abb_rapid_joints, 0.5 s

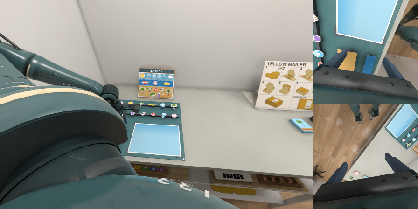R joints 152 16 -122 77 -32 99 -132, 408 -85 504, 0 0 -100, 0 100 0, 110. L joints 35 113 -72 138 -104 53 -17, 203 407 85, 0 0 -100, -77 -64 0, 105. Torso joints 467. Base. Head 45 42. Camera 89 59 548, 52 52 -67, 71 -71 0
T_ROB_R: MoveAbsJ [151.9,15.6,-122.0,76.5,-32.0,98.7,-132.2], vmax, fine, tool0;
T_ROB_R: g_MoveTo 110.0;
T_ROB_L: MoveAbsJ [34.7,113.3,-72.1,138.5,-103.5,52.8,-17.0], vmax, fine, tool0;
T_ROB_L: g_MoveTo 104.8;
Set_torso [467.1];
Set_base [0.0,0.0,0.0];
Set_head [45.0,42.1];

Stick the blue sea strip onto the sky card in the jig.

T_ROB_R: MoveAbsJ [151.9,15.5,-122.0,76.5,-32.0,98.7,-132.2], vmax, fine, tool0;
T_ROB_L: MoveAbsJ [32.2,126.9,-85.8,135.6,-99.1,36.2,-35.5], vmax, fine, tool0;
T_ROB_L: g_MoveTo 55.8;
